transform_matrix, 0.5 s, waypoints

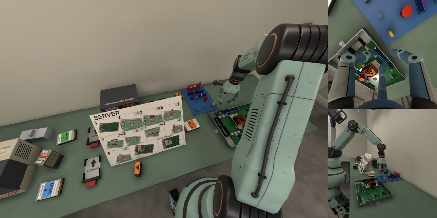R 438 -317 118, -1 -1 -100, 40 -92 1, 42, tips 0 -29 147, 25 14 146, -25 15 147. Base. Camera 43 190 695, 59 -17 -79, -27 -96 0
matrix: 0.915 0.403 -0.008 0.438 0.403 -0.915 -0.012 -0.317 -0.012 0.007 -1.000 0.118; gripper: 0.042; thumb: 0.000 -0.029 0.147; index: 0.025 0.014 0.146; middle: -0.025 0.015 0.147
base: 0.000 0.000 0.000

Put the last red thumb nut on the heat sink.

matrix: 0.315 0.949 -0.004 0.514 0.949 -0.315 -0.008 -0.286 -0.009 -0.001 -1.000 0.115; index: 0.025 0.014 0.147
